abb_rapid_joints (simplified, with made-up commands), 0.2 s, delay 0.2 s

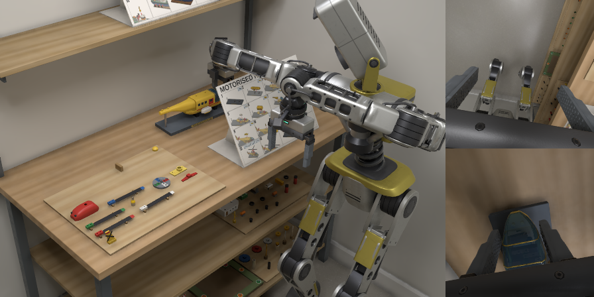R joints 111 70 93 68 74 71 48, -61 -714 73, 0 0 -100, 7 100 0, 53. L joints 119 13 -90 85 117 -98 74, 403 2 323, 0 0 -100, 0 -100 0, 110. Torso joints 384. Base. Camera 1505 817 1200, -61 -59 -54, -70 71 2
T_ROB_R: MoveAbsJ [111.3,70.5,92.7,68.5,74.5,71.4,47.7], v10, fine, tool0;
T_ROB_R: g_MoveTo 53.4;
T_ROB_L: MoveAbsJ [118.7,13.0,-90.0,85.1,117.5,-98.5,74.3], v10, fine, tool0;
T_ROB_L: g_MoveTo 110.0;
Set_torso [384.4];
Set_base [0.0,0.0,0.0];

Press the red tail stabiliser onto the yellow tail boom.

T_ROB_R: MoveAbsJ [111.9,68.7,86.2,69.4,76.5,77.1,47.2], v150, fine, tool0;
Set_base [0.1,0.0,0.0];
